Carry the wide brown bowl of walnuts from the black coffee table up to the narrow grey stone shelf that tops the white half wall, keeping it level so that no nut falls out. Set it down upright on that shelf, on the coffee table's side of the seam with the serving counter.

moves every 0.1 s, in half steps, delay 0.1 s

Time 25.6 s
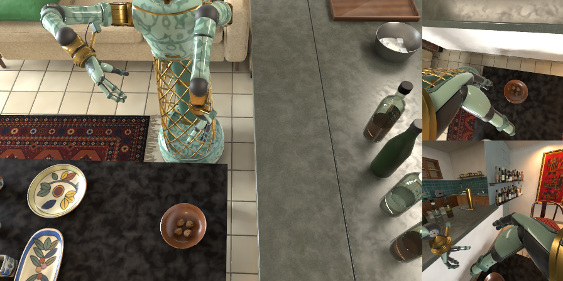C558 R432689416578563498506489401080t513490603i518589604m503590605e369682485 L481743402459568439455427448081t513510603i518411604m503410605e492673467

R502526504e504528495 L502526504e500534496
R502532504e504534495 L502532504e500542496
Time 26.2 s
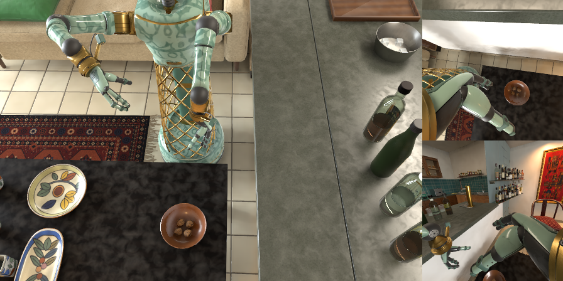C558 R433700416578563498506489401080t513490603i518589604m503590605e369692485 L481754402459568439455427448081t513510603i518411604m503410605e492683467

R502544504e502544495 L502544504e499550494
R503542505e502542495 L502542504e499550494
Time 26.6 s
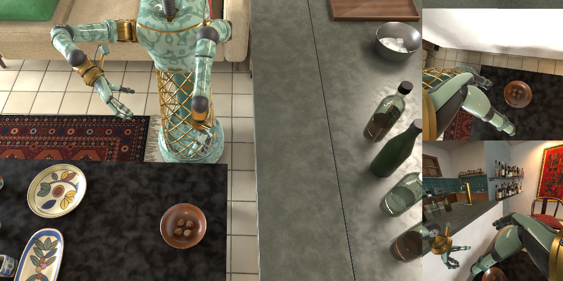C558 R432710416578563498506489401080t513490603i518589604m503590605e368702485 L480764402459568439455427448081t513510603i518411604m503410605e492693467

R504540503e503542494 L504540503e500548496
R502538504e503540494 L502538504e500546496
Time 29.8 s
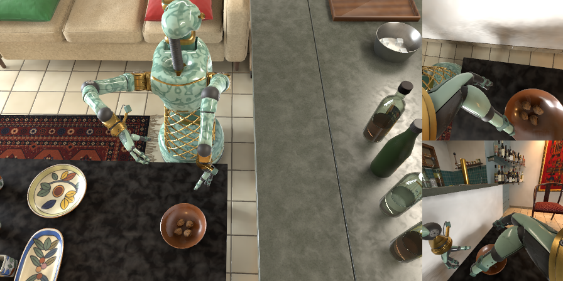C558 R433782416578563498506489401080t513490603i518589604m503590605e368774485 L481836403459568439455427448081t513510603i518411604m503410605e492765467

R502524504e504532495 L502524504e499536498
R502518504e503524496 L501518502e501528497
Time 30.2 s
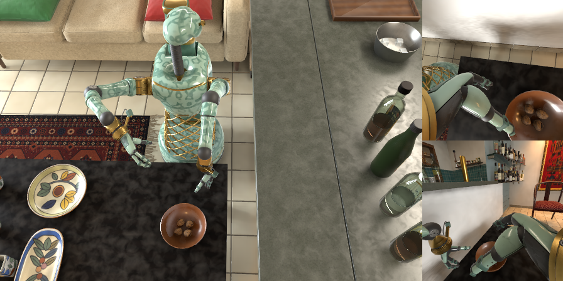C558 R433788416577563498506489401080t513490603i518589604m503590605e369781485 L481842403459568439455427448081t513510603i518411604m503410605e492772467

hold
hold
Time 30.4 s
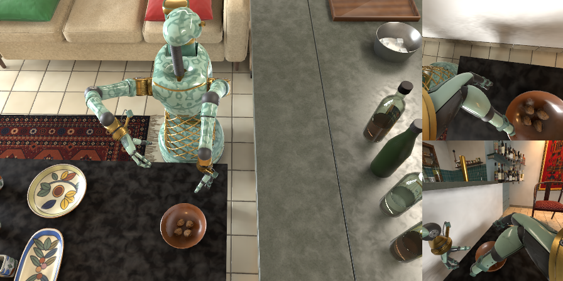C558 R433788416577563498506489401080t513490603i518589604m503590605e369781485 L481842403459568439455427448081t513510603i518411604m503410605e492772467

hold
L498512496t500493501i500507501m500508500
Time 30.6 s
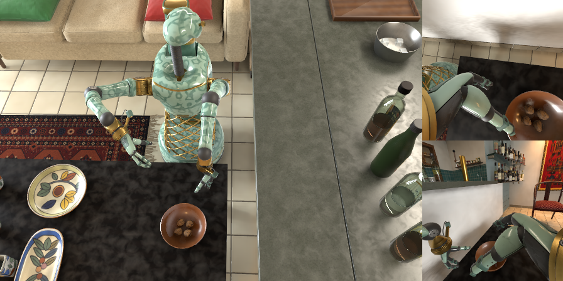C558 R433788416578563498506489401080t513490603i518589604m503590605e369781485 L481842403459568439455427448081t513510603i518411604m503410605e492772467

L493522490498498501500t500488501i500512501m500512500
L488532486t500488501i500513501m500512500
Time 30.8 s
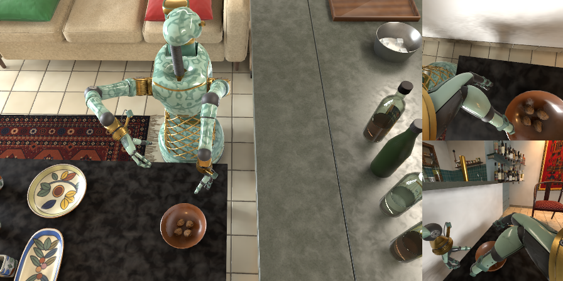C558 R433788416578563498506489401080t513490603i518589604m503590605e369781485 L480844402459568439455427448079t513506604i518416605m503415605e492773467

L487538484496498502500t500488500i500511500m500512500
R504500503 L486540483497496504500t500489500i500511500m500512500
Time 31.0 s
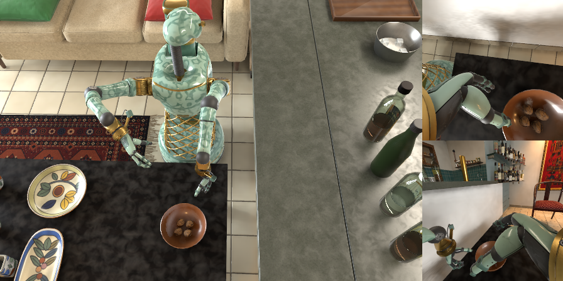C558 R432788416578563498506489401080t513490603i518589604m503590605e369781485 L478848400460568438456427448063t513498605i518424606m503423605e491776465

L486540483497496504500t500488500i500510500m500512500
L486542483496496502500t500489500i500510500m500511500
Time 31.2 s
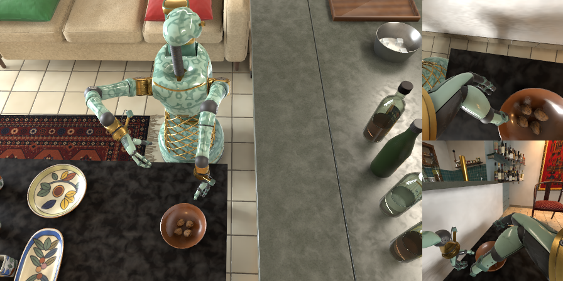C558 R433788416578563498506489401080t513490603i518589604m503590605e369781485 L477852397460567437458426448048t513492605i518431606m503430605e490780463

L487542484496496502500t500492499i500504499m500502499
R501500502 L487540484496496502500t500500499i500503500m500503500
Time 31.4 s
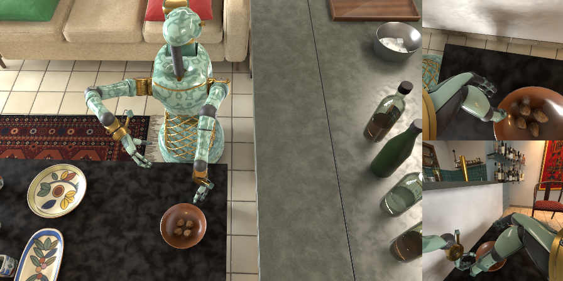C558 R433788416577563498506489401080t513490603i518589604m503590605e369781485 L475857395460566436459425448036t513485605i518437606m503437605e489785461

L489540483496498502500t500499500i500503500
L491538487t501489498i500510498m500506499
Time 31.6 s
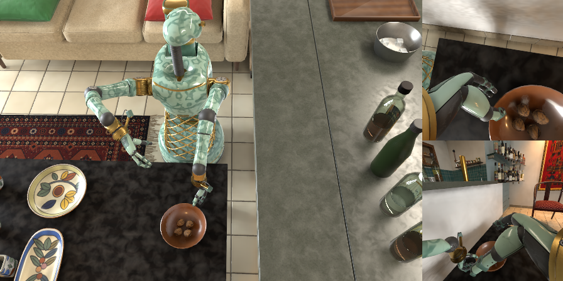C558 R433788416577563498506489401080t513490603i518589604m503590605e369781485 L473861393461565435460424449034t513484604i518437605m504437605e488790459

L494532489t500498500i500501500m500502500
L495526491t500494499i500503499m500503499
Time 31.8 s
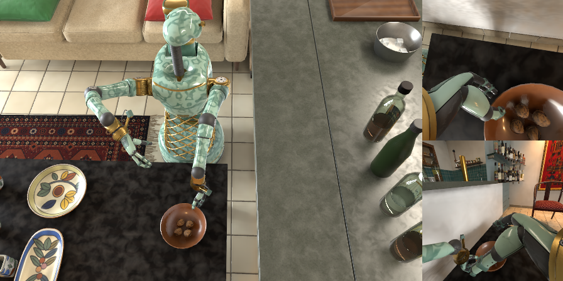C558 R433788416577563498506489401080t513490603i518589604m503590605e369781485 L472865391461565435460424449025t513479604i518443604m504440605e488795458

L496520493t499504501i500496501m500499501
L498514496
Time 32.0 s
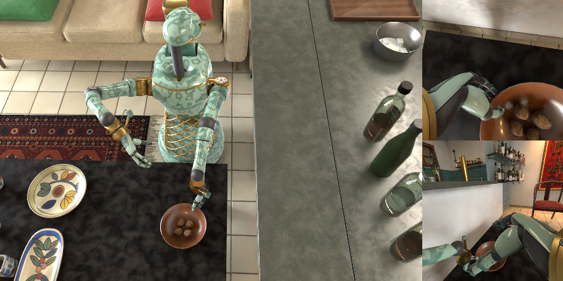C558 R433788416577563498506489401080t513490603i518589604m503590605e369781485 L472868390461565435460424449024t513478604i518442605m504441605e488801457

L501508502
L502504504
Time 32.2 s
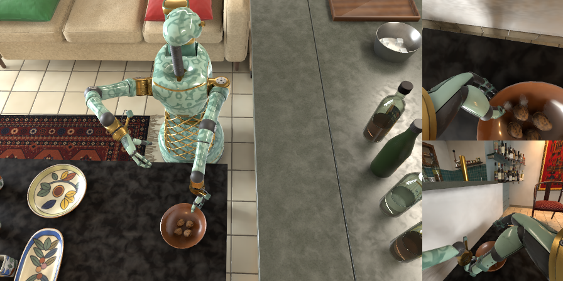C558 R433788416577563498506489401080t513490603i518589604m503590605e369781485 L471870389461565435460424449028t513481604i518440605m504440605e488804457

hold
hold
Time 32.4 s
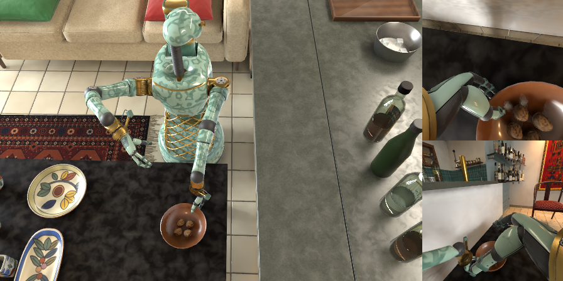C558 R433788416578563498506489401080t513490603i518589604m503590605e369781485 L471870389461564435460424449029t512482604i518440605m503440606e488805457

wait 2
L501498506498500501500t500495500i500504500m500505500
L499498507i500505500m500506500
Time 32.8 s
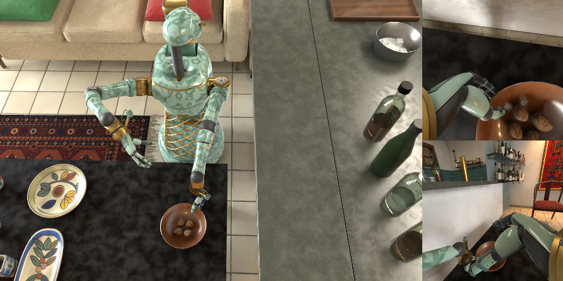C558 R433788416578563498506489401080t513490603i518589604m503590605e369781485 L471870389461564434460424449030t512482604i518440605m503440606e488805457

Lt500495500i500505500m500506500
L501498506500498500500t500495500i500505500m500506500
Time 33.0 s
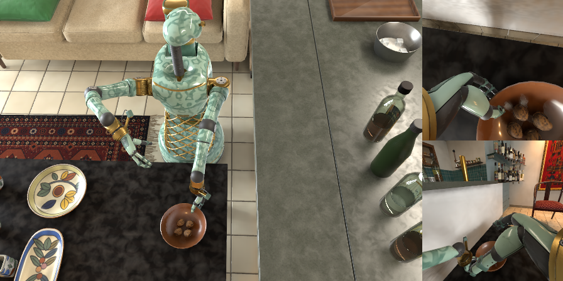C558 R433788416578563498506489401080t513490603i518589604m503590605e369781485 L471870389460564434460423450023t513479604i518443605m504443606e488804457

L503498505i500505500m500506500
Lt500496500i500505500m500506500
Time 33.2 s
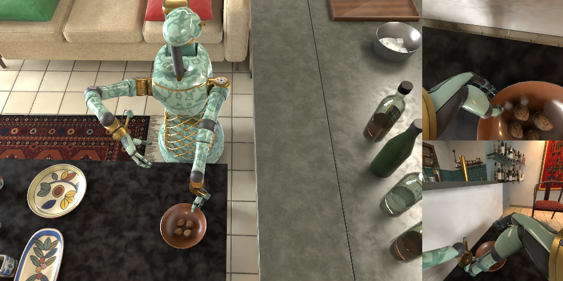C558 R433788416578563498506489401080t513490603i518589604m503590605e369781485 L471870390461564434461423449018t513476604i518445605m504447606e488804457

Lt500496500i500506500m500506500
Lt500496500i500506500m500506500
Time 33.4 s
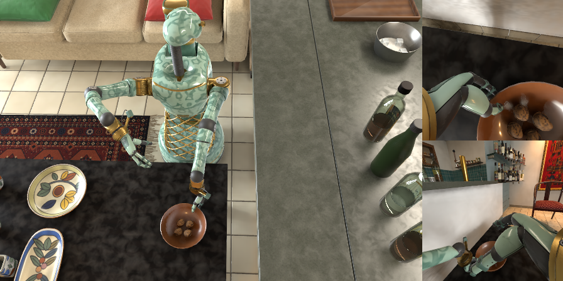C558 R433788416578563498506489401080t513490603i518589604m503590605e369781485 L471870389461564434461423449012t513474604i518448606m504450606e488804457

Lt500496500i500506500m500501499
Lt500501500i500506500
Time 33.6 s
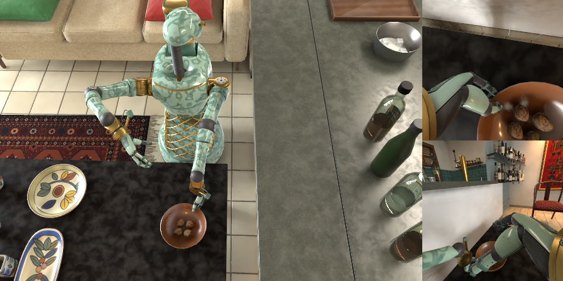C558 R433788416578563498506489401080t513490603i518589604m503590605e369781485 L471870390461564434461424449007t513472605i518452606m503452607e488804457

Lt501493498i500505498m500505498
Lt502482493i499512494m500509496
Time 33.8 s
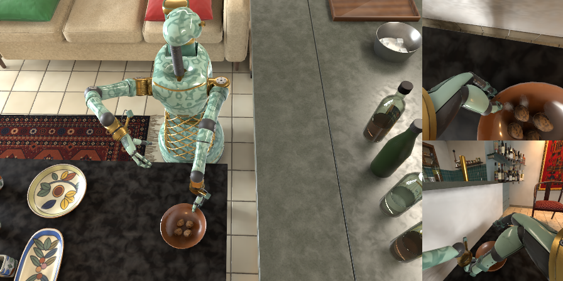C558 R433788416578563498506489401080t513490603i518589604m503590605e369781485 L471870390461564434461424449007t513472605i518453607m503452606e488804457

Lt503472487i498517490m501512495
Lt503471486i498518490
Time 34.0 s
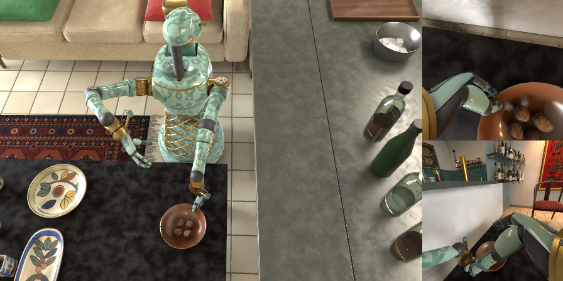C558 R433788416578563498506489401080t513490603i518589604m503590605e369781485 L471870390461564434461424449003t513470604i518455606m503454605e488804457

L503494505t503473486m501512494
L505488509500500500500t503474487
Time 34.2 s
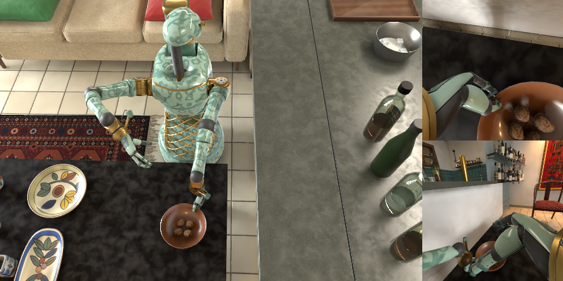C558 R433788416578563498506489401080t513490603i518589604m503590605e369781485 L471870390461565434460424449001t513468603i519456605m505454605e488804457

L508480514504500498500
L510474518504500498500m497513493
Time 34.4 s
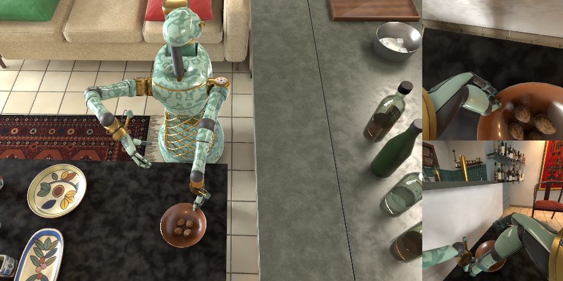C558 R433788416578563498506489401080t513490603i518589604m503590605e369781485 L472869390462565435460424448001t513468603i518455605m507454606e487802457

L512470523503500496500
L512468523505500497500
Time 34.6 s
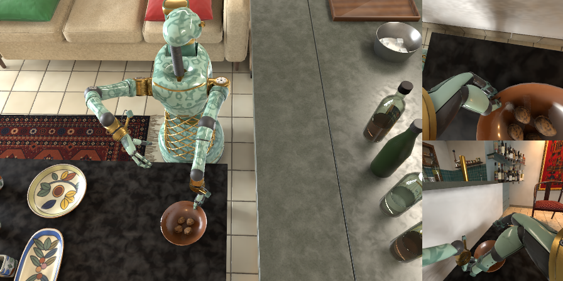C558 R433788416578563498506489401080t513490603i518589604m503590605e369781485 L473867392463567436459426446001t513468603i518456605m507454606e487798458

L511470521504500498500
L510478518502500499500
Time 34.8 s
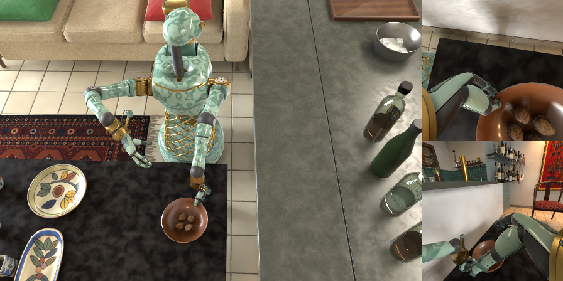C558 R433788416578563498506489401080t513490603i518589604m503590605e369781485 L474863394464570438458428444000t513468603i518455605m505454606e487794459

L506486511
hold
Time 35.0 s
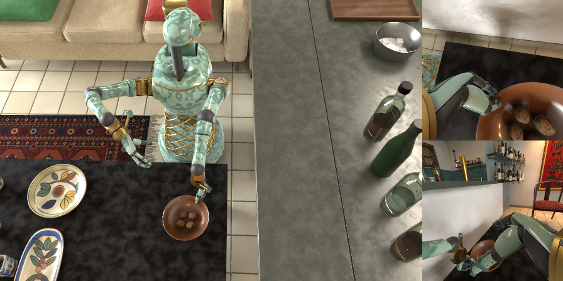C558 R433788416578563498506489401080t513490603i518589604m503590605e369781485 L475861396465571439457430444000t513468603i518455605m505454606e487790460

hold
L501498502496500502500
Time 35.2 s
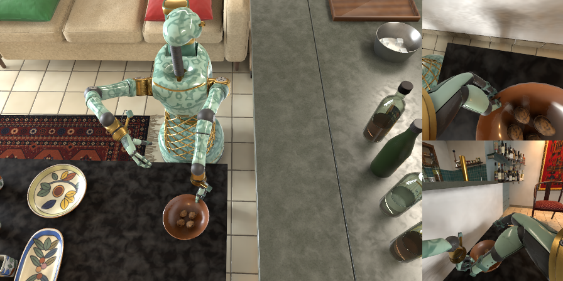C558 R433788416578563498506489401080t513490603i518589604m503590605e369781485 L475860396465571439457430443000t513468603i518455605m505454606e487790460

hold
hold
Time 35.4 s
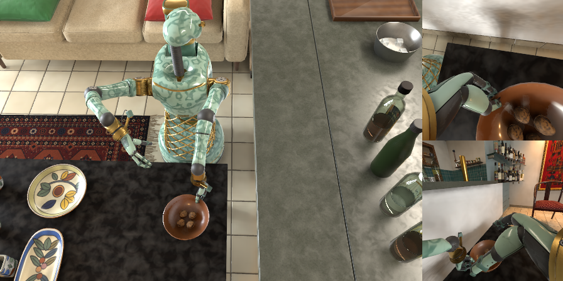C558 R433788416578563498506489401080t513490603i518589604m503590605e369781485 L475861396465571439457430443000t513468603i518455605m505454606e487790460

hold
hold
L500498500496500502500t504475487m499514492
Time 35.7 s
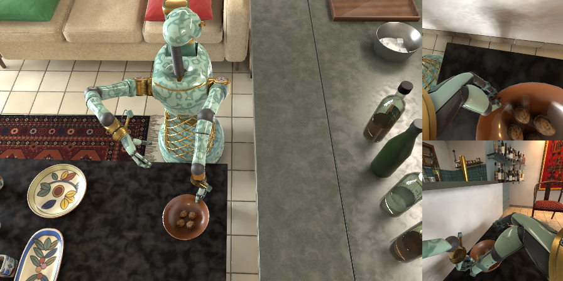C558 R433788416578563498506489401080t513490603i518589604m503590605e369781485 L475860396464571439457430444000t513468603i518455605m505454606e487790460

hold
L501496502
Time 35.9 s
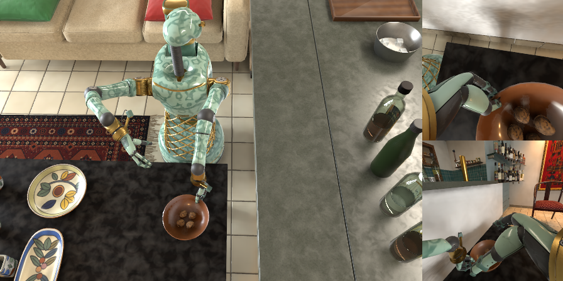C558 R433788416578563498506489401080t513490603i518589604m503590605e369781485 L475861396464570439457429444000t513468603i518455605m504454605e487790460

hold
hold
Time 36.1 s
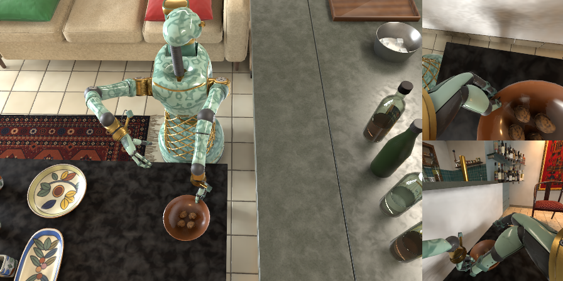C558 R433788416578563498506489401080t513490603i518589604m503590605e369781485 L475860396464570439457429444000t513468603i518455605m503455605e487790460

Lm501512494
R502498504 L503496501
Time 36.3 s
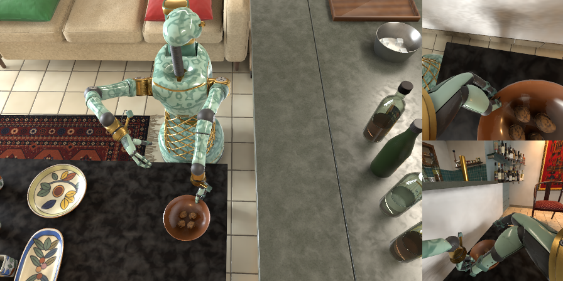C558 R433788416578563498506489401080t513490603i518589604m503590605e369781485 L475860396464570439457429444000t514468603i518455605m503455605e487790460

R502492504e502496495 L503492501e504504495
R502484504e502488495 L501484502e504494495
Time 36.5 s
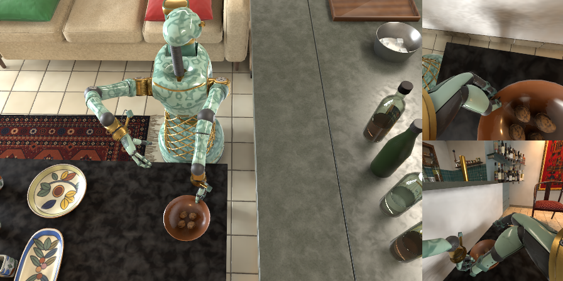C558 R433788416578563498506489401080t513490603i518589604m503590605e369781485 L475860396464570439457429444000t514468603i518455605m504455605e487790460

R502478504e502480495 L500476504e503486496
R502472504e502472495 L502468504e503478496
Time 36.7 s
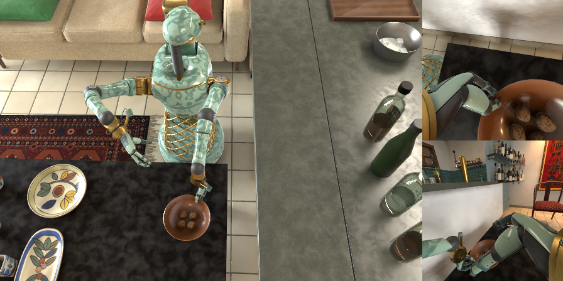C558 R433786416578563498506489401080t513490603i518589604m503590605e369780485 L475858396464570439457429444000t514468603i518455605m504455605e487789459

R501464502e503466494 L502462504e503472496
R503458501e503464494 L502456504t503475488m501513493e501470497
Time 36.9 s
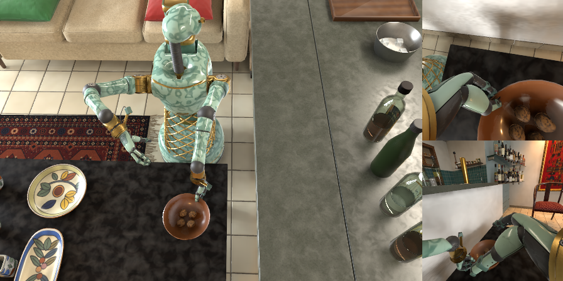C558 R433782416578563498506489401080t513490603i518589604m503590605e369776485 L475854396464570439457429444000t514468603i518455605m504455605e487785460

R504456503e505464493 L502452504e501468497
R502460504e503466494 L501458502e501472497
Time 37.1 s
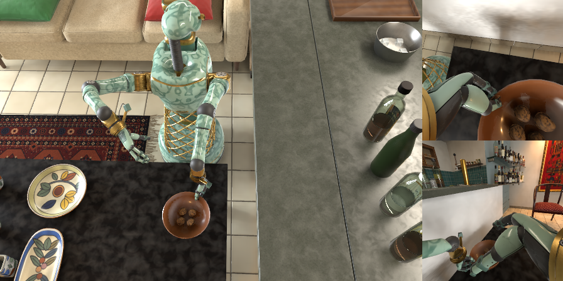C558 R433777416578563498506489401080t513490603i518589604m503590605e369772485 L475849396464570439457429444000t514468603i518455605m501455605e487781460

R502464504e502468495 L502462504e503474496
R502468504e502470495 L502466504m503510494e503476496
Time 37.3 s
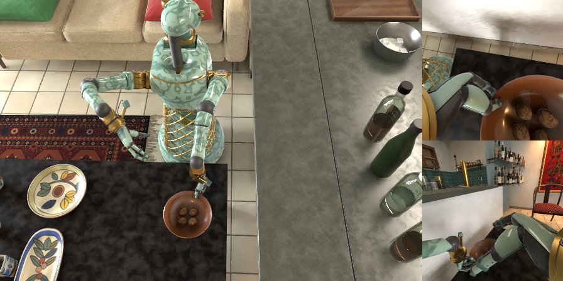C558 R433773416578563498506489401080t513490603i518589604m503590605e369768485 L475845396464570439457429444000t515468603i518455605m501457605e487777460

R502468504e502470495 L502466504e503478496
R501470502e502472495 L502468504e500478496
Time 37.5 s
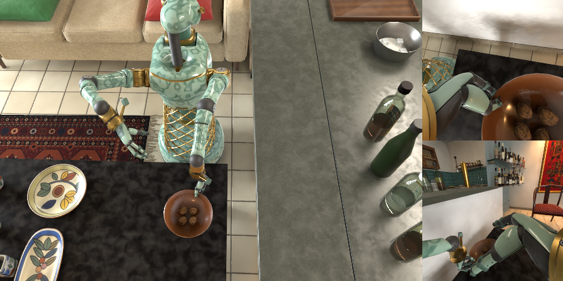C558 R433770416578563498506489401080t513490603i518589604m503590605e369764485 L475842396464570439457429444000t515468603i518455605m501457605e487773460

R502470504e501470493 L502468504t500475488i498519490e500478496
R502466504e502468495 L501466502e502476495
